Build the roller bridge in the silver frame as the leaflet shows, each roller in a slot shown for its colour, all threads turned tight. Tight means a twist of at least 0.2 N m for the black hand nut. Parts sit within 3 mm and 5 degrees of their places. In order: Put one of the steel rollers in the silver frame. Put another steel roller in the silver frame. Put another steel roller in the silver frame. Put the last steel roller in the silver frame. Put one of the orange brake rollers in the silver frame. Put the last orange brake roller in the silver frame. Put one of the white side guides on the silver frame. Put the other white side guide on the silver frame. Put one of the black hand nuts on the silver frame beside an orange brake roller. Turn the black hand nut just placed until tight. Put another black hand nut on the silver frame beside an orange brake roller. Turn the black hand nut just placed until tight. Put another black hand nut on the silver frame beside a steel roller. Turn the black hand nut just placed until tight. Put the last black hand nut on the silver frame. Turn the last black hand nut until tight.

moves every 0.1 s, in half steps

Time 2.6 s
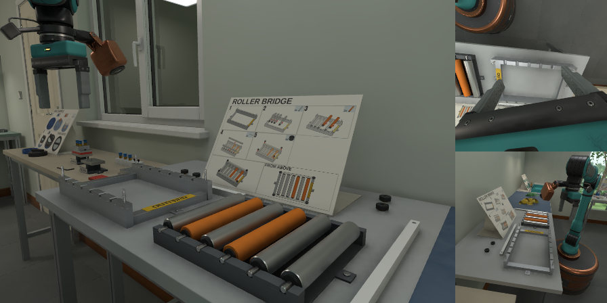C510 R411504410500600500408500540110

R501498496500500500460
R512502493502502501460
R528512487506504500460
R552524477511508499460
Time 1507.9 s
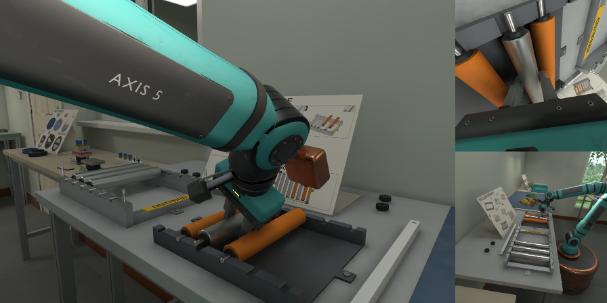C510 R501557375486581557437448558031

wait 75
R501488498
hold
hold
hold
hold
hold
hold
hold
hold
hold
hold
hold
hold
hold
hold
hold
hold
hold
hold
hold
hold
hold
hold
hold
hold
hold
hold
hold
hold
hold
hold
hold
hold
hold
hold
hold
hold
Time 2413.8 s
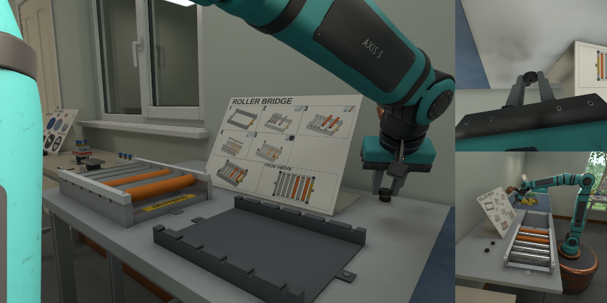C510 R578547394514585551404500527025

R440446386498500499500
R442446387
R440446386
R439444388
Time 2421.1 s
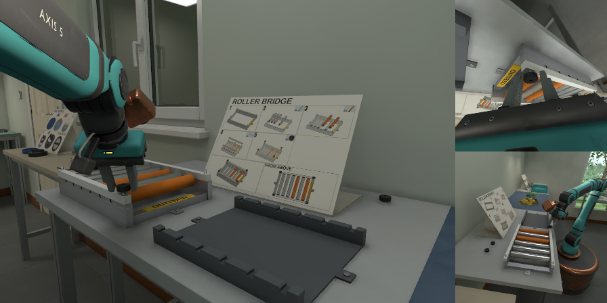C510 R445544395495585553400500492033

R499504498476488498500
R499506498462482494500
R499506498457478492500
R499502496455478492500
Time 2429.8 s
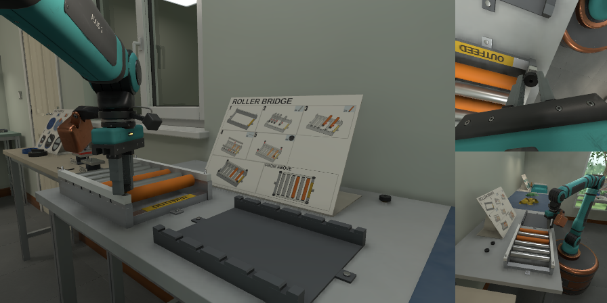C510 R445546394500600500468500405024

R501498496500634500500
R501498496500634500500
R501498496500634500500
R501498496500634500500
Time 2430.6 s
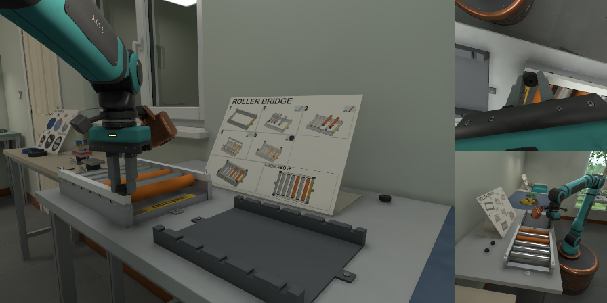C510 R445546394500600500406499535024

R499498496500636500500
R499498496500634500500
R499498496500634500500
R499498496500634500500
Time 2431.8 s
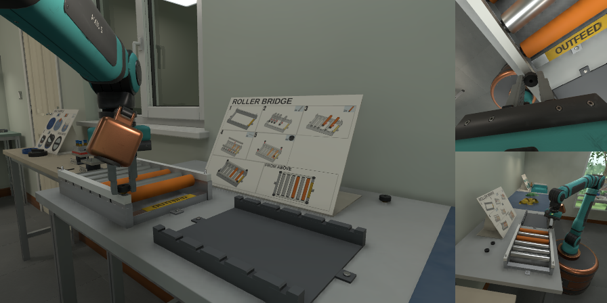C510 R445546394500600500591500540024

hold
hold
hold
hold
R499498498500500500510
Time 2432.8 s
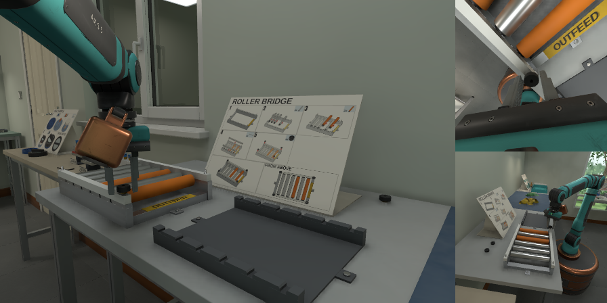C510 R445546394500600500593500536033

R501498498500398500500
R501498498500374500500
R501498498500366500500
R501498498500366500500
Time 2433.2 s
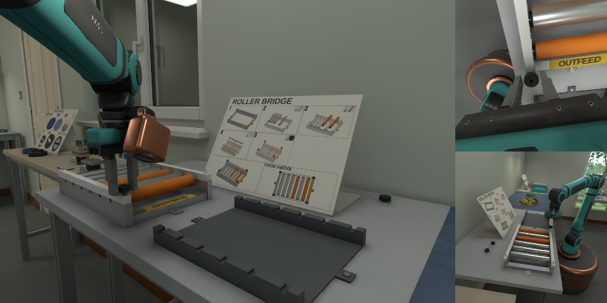C510 R445546394500600500551500586033

R501498498502366501500
R501498498502366501500
R499498498502366501500
R499498498501366498500
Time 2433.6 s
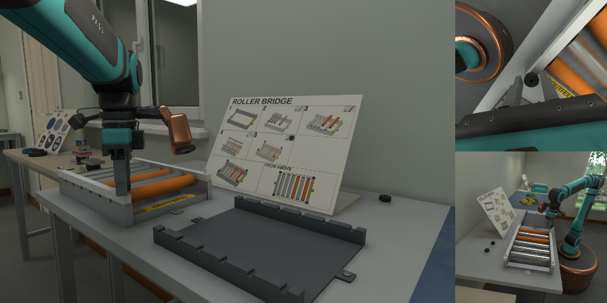C510 R445546394500600500474500596033

R501498498501366498500
R501498498500366500500
R501498498502366501500
R501498498502366501500
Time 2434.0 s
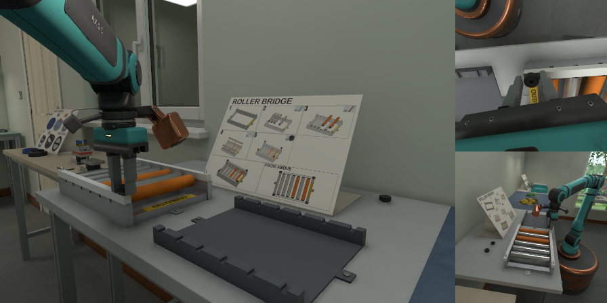C510 R445546394500600500412500548033

R501496498502366501500
R501496498500366500500
R501498498500366500500
R499498498500366500500
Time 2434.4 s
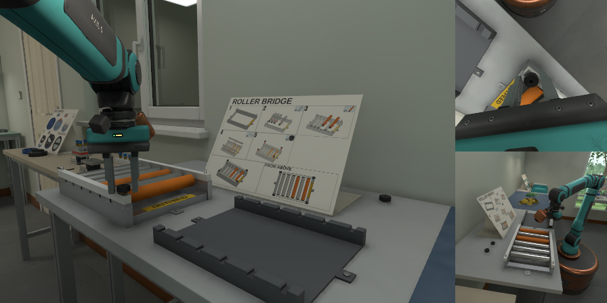C510 R445546394500600500405500470033

R499498498500366500500
R501498498500366500500
R501498498500366500500
R501498498499366502500
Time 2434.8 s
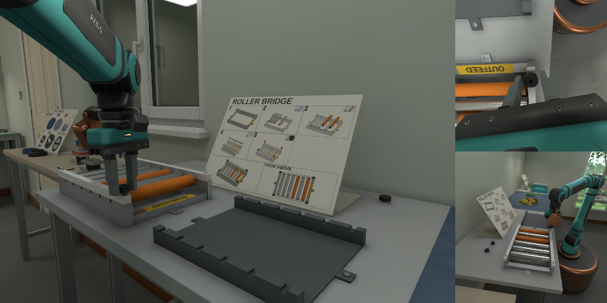C510 R445546394501600501456501410033

R501498498499366502500
R501498498498366499500
R501498498500366500500
R501498498500366500500
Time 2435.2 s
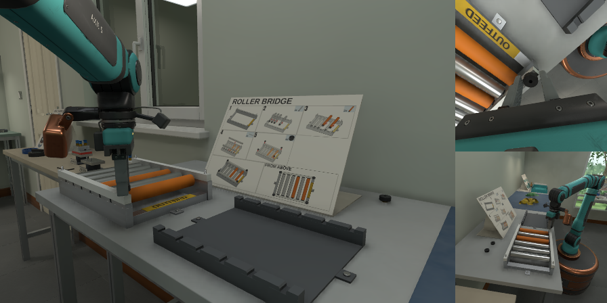C510 R445546394500600500535500406033

R501498498500366500500
R501498498500366500500
R499498498501370498500
R499498498499404498500
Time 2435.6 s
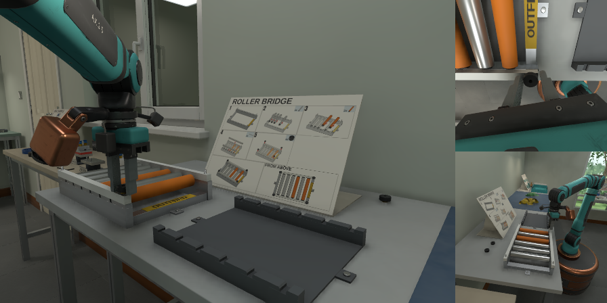C510 R445546394499600501591501460033

R501498498499446498467
R500498500
hold
hold
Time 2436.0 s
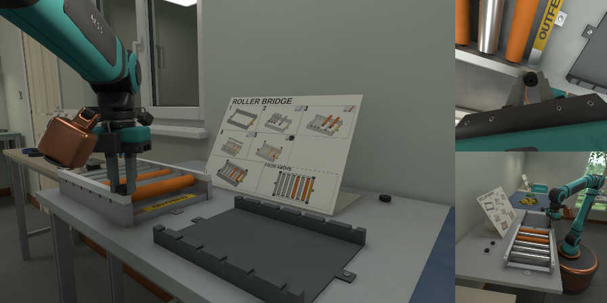C510 R445546393500600500598500483024

hold
hold
R500498500500546500500
R501498498500590500500
R501498498502626501500
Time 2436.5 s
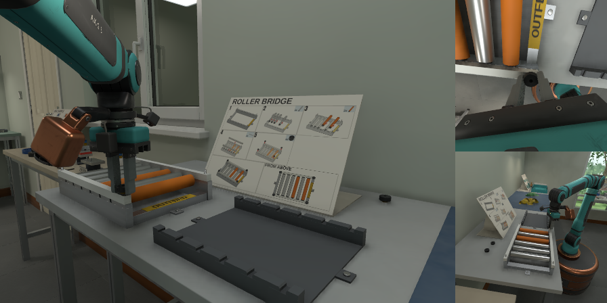C510 R445546394500600500589500454024

R501498498502634501500
R501498498502636501500
R501498498500636500500
R501498498502636501500
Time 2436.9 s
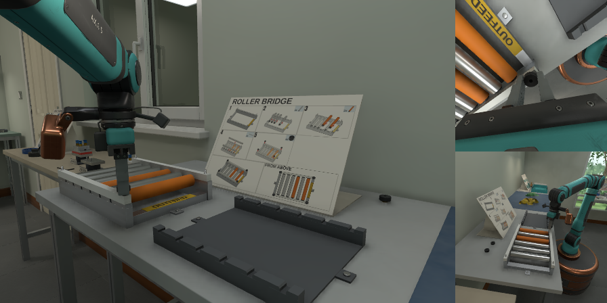C510 R445546394500600500528500404024

R501498498502636501500
R501498498502636501500
R501498498500636500500
R501498496500636500500
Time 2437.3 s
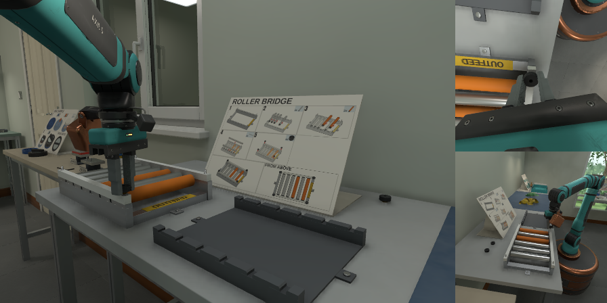C510 R445546394500600500450500413024

R501498496500636500500
R501498496500636500500
R501498496500636500500
R501498496501636498500
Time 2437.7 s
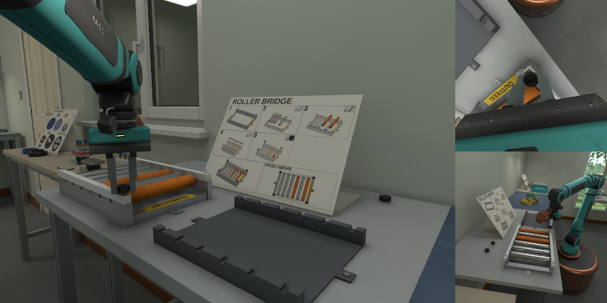C510 R445546394500600500403500476024

R501498496500636500500
R501498496500636500500
R499498496500636500500
R499498496500636500500
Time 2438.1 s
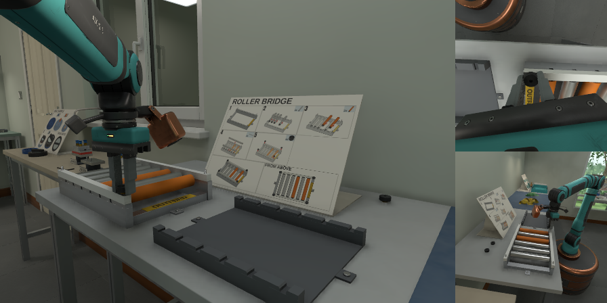C510 R445546394500600500416500554024

R499498496500634500500
R499498496500634500500
R499498496500634500500
R499498496500636500500
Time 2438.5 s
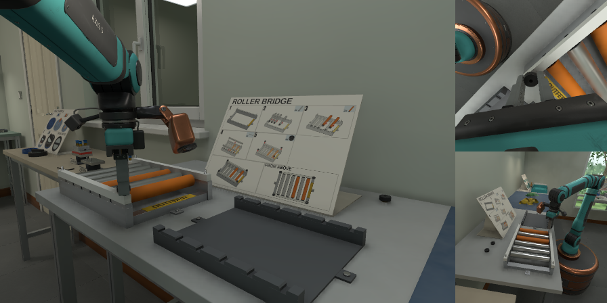C510 R446546394500600501480500598024

R499498498499636502500
R499498498499636502500
R499498498499636502500
R499498498499634502500
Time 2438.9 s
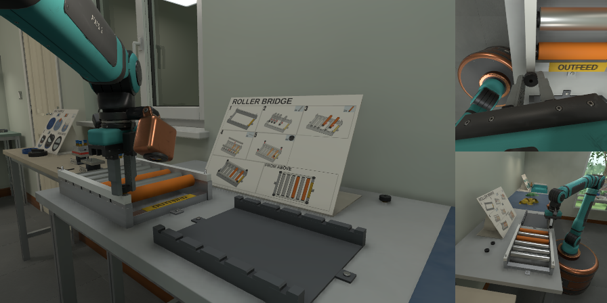C510 R446546394500600500558500582024

R499498498499634502500
R499498498499614502500
R499498498500572500500
hold
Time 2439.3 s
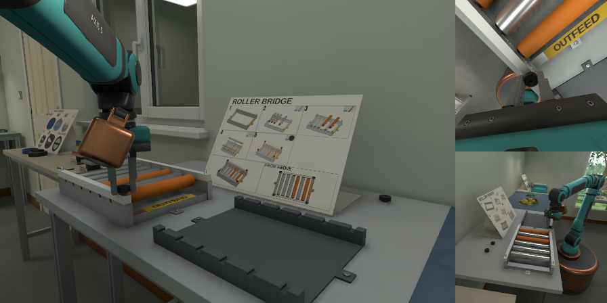C510 R445546394500600500594500535024

hold
hold
hold
R498498499500500500510
R498498499500500500509
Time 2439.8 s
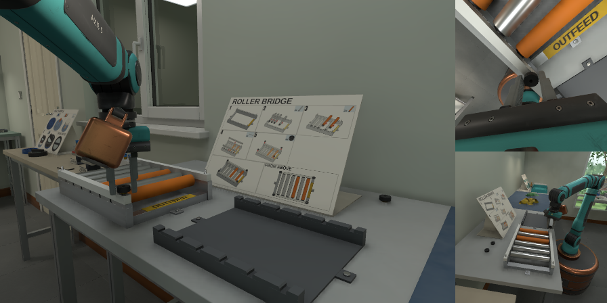C510 R445546394500600500594500533034

hold
R501498498
R501498498500480500500
R501498498500438500500
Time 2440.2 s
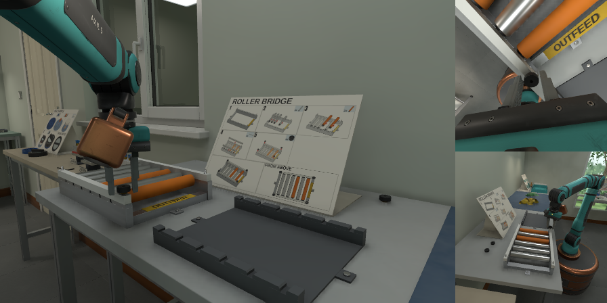C510 R445546394500600500592500539033

R501498498500398500500
R501498498500374500500
R501498498500366500500
R501498498500364500500
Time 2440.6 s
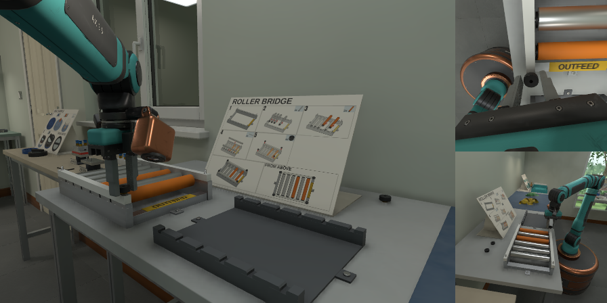C510 R445546394500600500542500591033

R501498498500366500500
R499498498502366501500
R499498498502366501500
R499498496502366501500
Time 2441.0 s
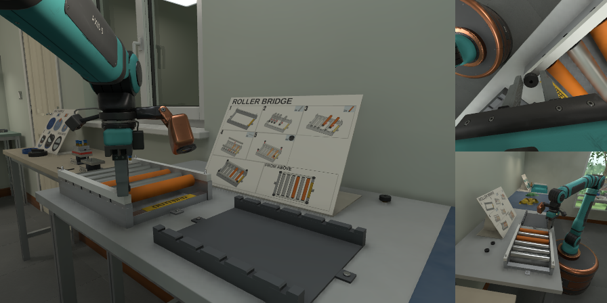C510 R445546394500600500464500593033

R501498498500366500500
R501498498500366500500
R501498498500366500500
R501498498502366501500
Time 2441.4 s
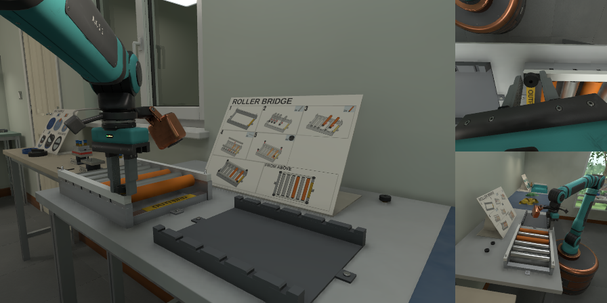C510 R445546394500600499408500538033

R501498498502366501500
R501498498502366501500
R501498498500366500500
R501498498500366500500
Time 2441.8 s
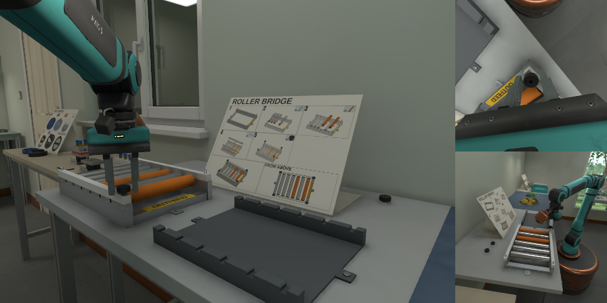C510 R445546394500600500408500460033

R501498498500366500500
R501498498500366500500
R501498498499366502500
R501498498499366502500
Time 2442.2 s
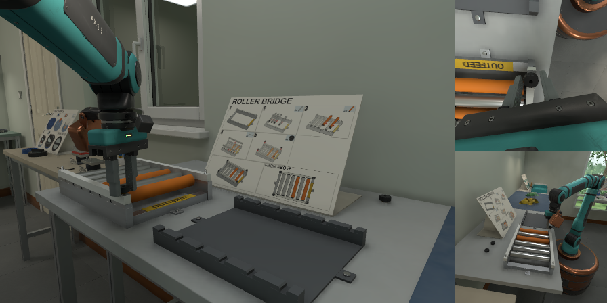C510 R445546394500600500466500406033

R501498498499366502500
R499498498500366500500
R499498498500366500500
R501498498500366500500
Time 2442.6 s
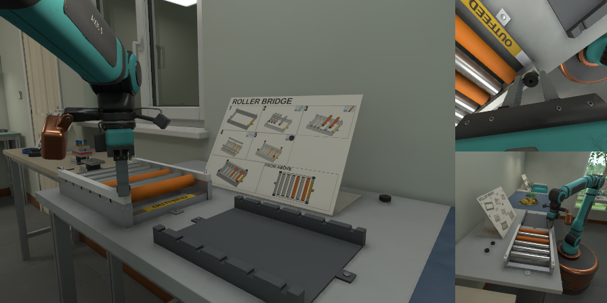C510 R445546394500600500544500410033

R501498498500366500500
R501498498500366500500
R501498498501370498500
R501498498501404498500
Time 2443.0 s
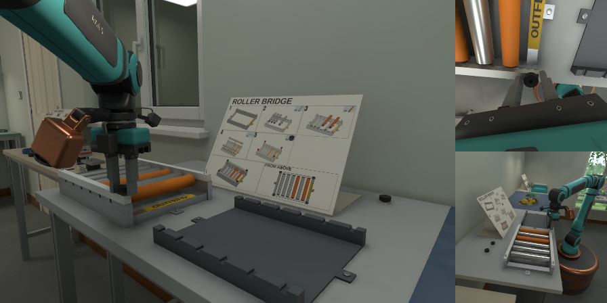C510 R445546394500600501595501468033

R501498498499446498467
R499498498498482499500
hold
hold
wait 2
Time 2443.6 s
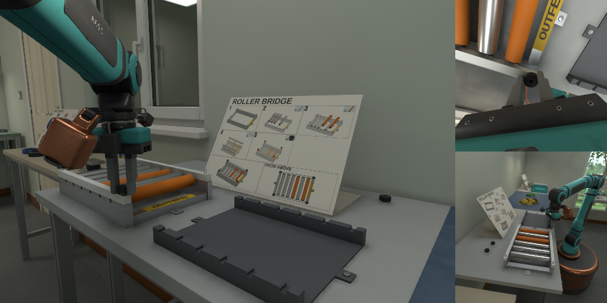C510 R445546394500600500598500482024

R501498498500544500500
R501498498500590500500
R501498498500624500500
R501498498500632500500
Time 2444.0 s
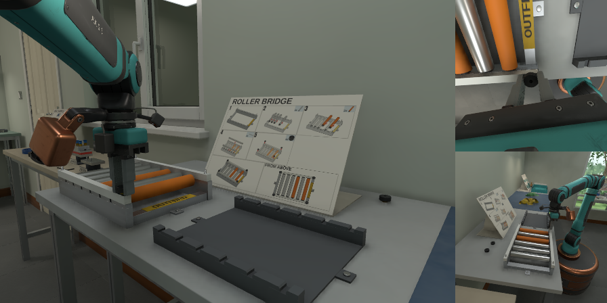C510 R445546394500600500577500436024

R501498498500634500500
R501498498500634500500
R501498498500634500500
R501498498500634500500
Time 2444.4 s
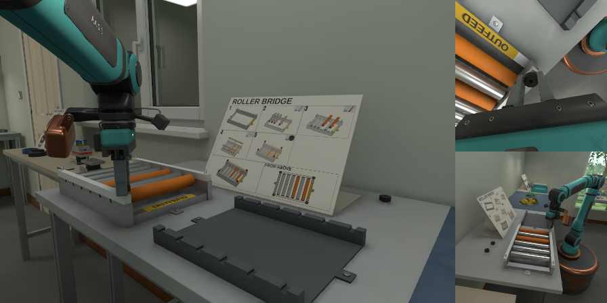C510 R445546394500600500508500400024

R501498498500634500500
R501498498500634500500
R501498496500634500500
R501498496500634500500
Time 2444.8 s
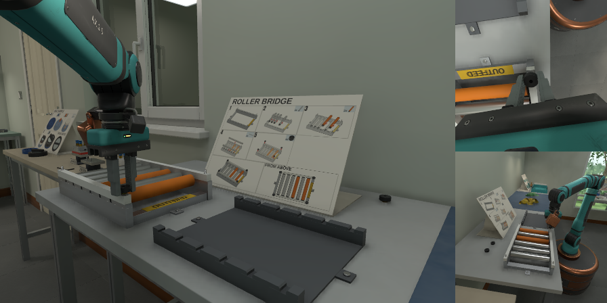C510 R445546394500600500433500425024

R501498496500634500500
R501498496500634500500
R501498496500634500500
R501498496500634500500
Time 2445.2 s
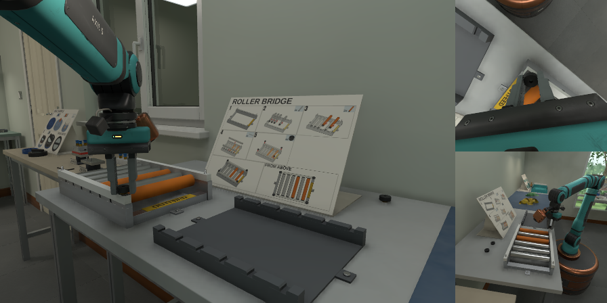C510 R445546394500600500400500496024

R501498496500634500500
R499498496500634500500
R499498496500634500500
R499498496500634500500
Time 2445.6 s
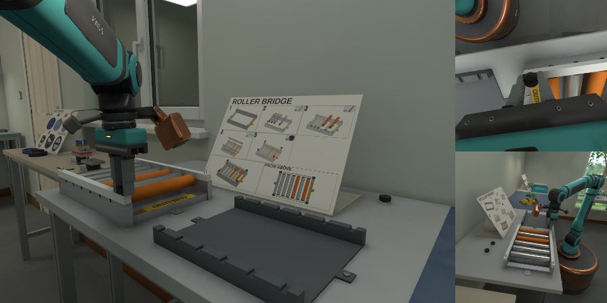C510 R445546394500600500428500570024

R499498496500634500500
R499498496500634500500
R499498498500634500500
R499498498500634500500
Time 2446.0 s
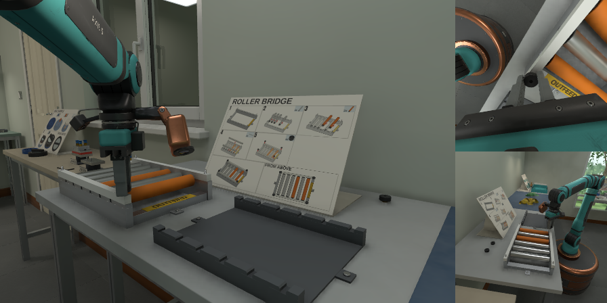C510 R445546394500600500500500600024

R499498498500634500500
R499498498500634500500
R499498498500634500500
R499498498500634500500
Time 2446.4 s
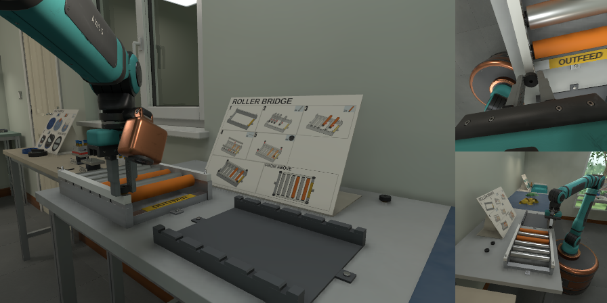C510 R445546394500600500572500569024

R499498498502614501500
R499498498502572501500
hold
hold
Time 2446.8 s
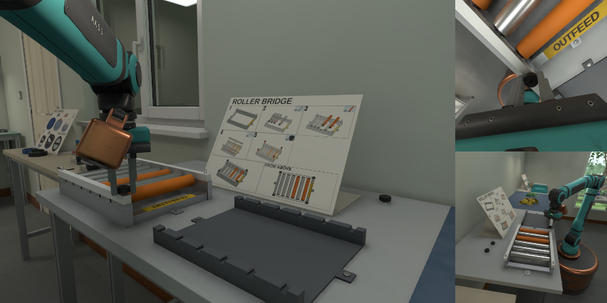C510 R445546394500600500594500534024

hold
hold
R501498498500500500510
R501498498500500500509
hold
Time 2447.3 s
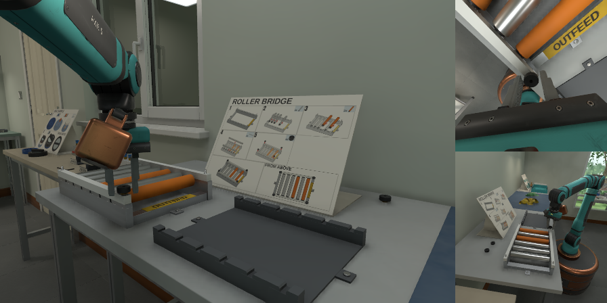C510 R445546394500600500594500533033

hold
R499498498500478500500
R499498498500436500500
R499498498500396500500
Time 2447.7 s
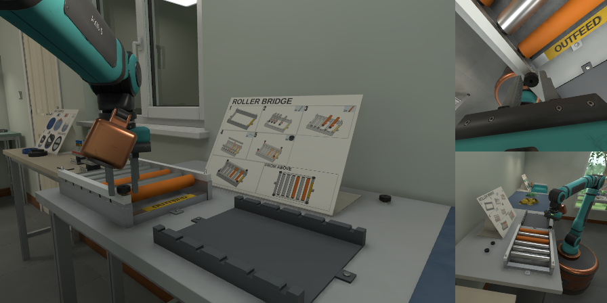C510 R445546394500600500589500545033

R501498498500374500500
R501498498500368500500
R501498498500366500500
R501498498500366500500
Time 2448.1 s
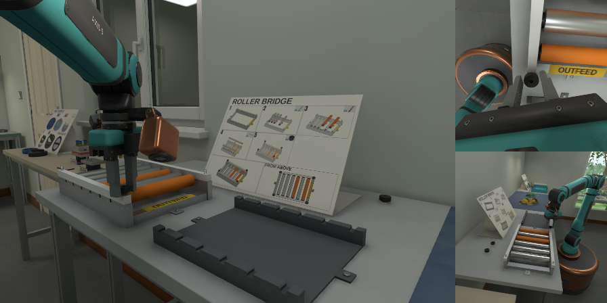C510 R445547394500600500533500594033

R501498498500366500500
R501498498502366501500
R499498498502366501500
R499498498502366501500
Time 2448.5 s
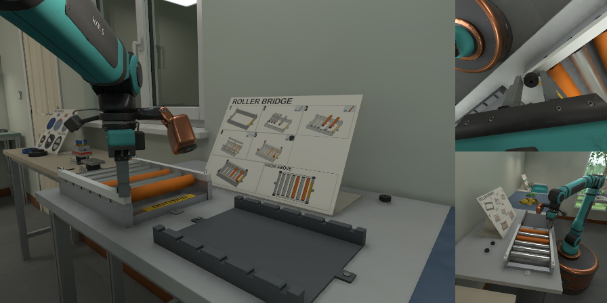C510 R445547394500600500455500589033

R501498498502366501500
R501498498502366501500
R501498498502366501500
R501498498501366498500
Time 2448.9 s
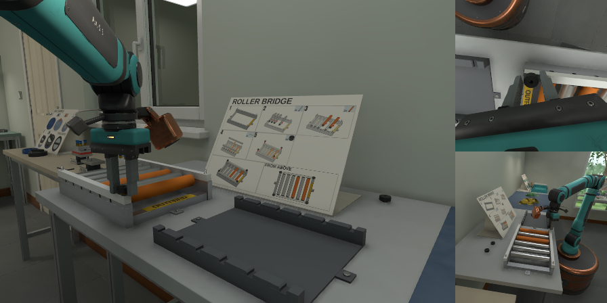C510 R445547394500600500404500529033

R501498498500366500500
R501498498500366500500
R501496498500366500500
R501496498502366501500
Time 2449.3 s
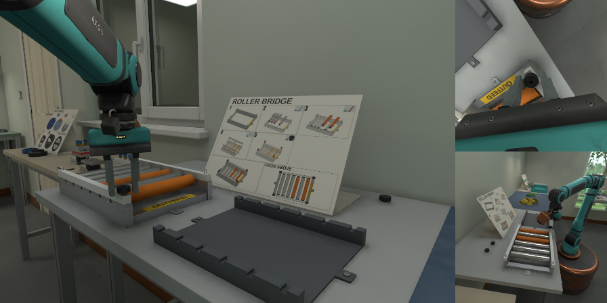C510 R445547394500600500413500451033

R499498498500366500500
R501498498499366502500
R501498498500366500500
R501498498500366500500
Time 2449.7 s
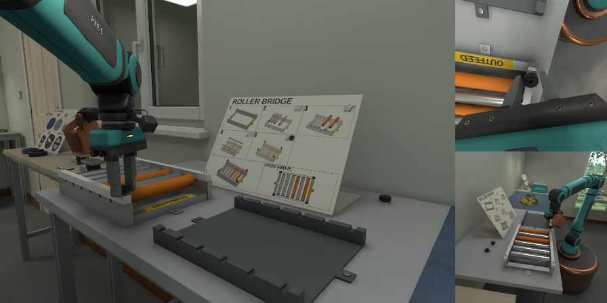C510 R445546394500600500475500403033

R499498498500366500500
R499498498498366499500
R501498498498366499500
R501498498500366500500
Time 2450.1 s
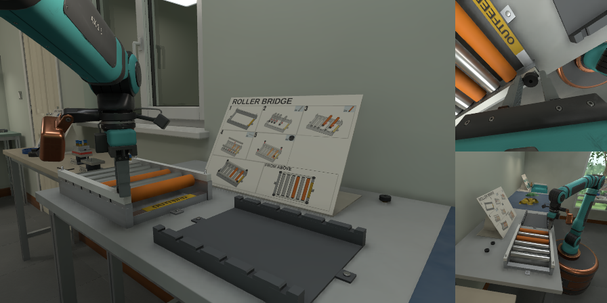C510 R445546394500600500553500415033

R501498498500366500500
R501498498500370500500
R501498498498402499500
R501498498498446499467
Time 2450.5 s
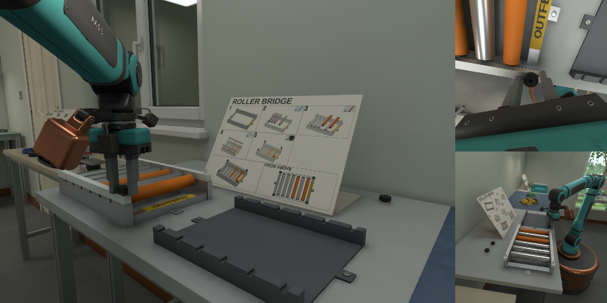C510 R445546394500600500597500475033

hold
hold
hold
hold
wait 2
